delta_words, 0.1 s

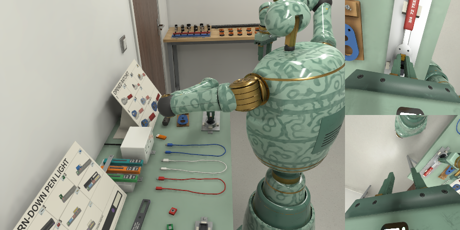R 404 555 1400, 0 100 0, -80 0 -60, 46. L 134 833 1330, 5 97 25, 99 0 -16, 11. Base. Camera 875, -4 52 85, 100 8 0

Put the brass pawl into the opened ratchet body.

R right 0 tipaway 0 L near 1 tipaway 0 open 11 B500500500
